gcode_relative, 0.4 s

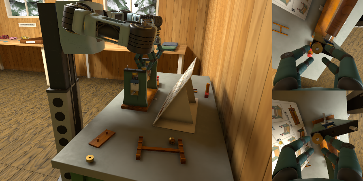R 353 -25 242, 0 0 -100, -85 52 0, 36, tips 19 -26 131, 19 26 131, -19 18 130, -19 -18 130. L 416 267 241, 0 0 -100, -99 -16 1, 35, tips 19 25 131, 19 -26 131, -19 -19 130, -19 19 130. Base. Camera 327 -1010 481, -2 93 -36, 100 2 1

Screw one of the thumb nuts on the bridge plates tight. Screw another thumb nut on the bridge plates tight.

T1 G91 G1 X-15.2 Y-0.4 Z0.2 A-0.1 B0.1 C47.6 S33.4
T1 M100 (middle) 0.0 1.7 0.2
T1 M100 (ring) 0.0 -2.1 0.7
T2 G91 G1 X-10.8 Y-10.1 Z-0.5 A-0.1 B0.2 C46.3 S32.2
T2 M100 (middle) 0.0 -0.5 1.0
T2 M100 (ring) 0.0 1.3 0.4
